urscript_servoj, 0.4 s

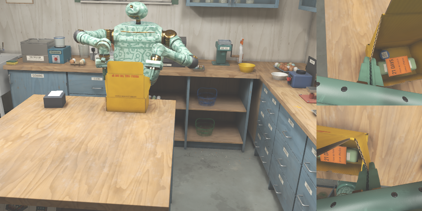R joints 104 29 -100 82 129 -101 63, 542 -158 207, 2 1 -100, 34 -94 0, 2. L joints 63 36 -53 114 80 -106 73, 533 132 211, 55 -20 -81, -36 -93 -1, 2. Torso joints 380. Base. Camera 2509 286 764, -94 -5 -35, -6 100 2
servoj([1.8076, 0.5016, -1.7538, 1.4245, 2.2441, -1.7599, 1.0987]) # right
rq_move(250) # right
servoj([1.0914, 0.6304, -0.9325, 1.9963, 1.3988, -1.8454, 1.2758]) # left
rq_move(251) # left
set_torso([0.380])
set_base([0.000, 0.000, 0.0000])

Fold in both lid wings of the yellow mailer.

servoj([1.8611, 0.5036, -1.8509, 1.6235, 2.0741, -1.5622, 1.6493]) # right
rq_move(255) # right
servoj([1.0842, 0.4546, -1.1186, 2.0749, 1.1893, -2.2262, 2.0473]) # left
rq_move(254) # left
set_base([0.000, 0.000, 0.0005])
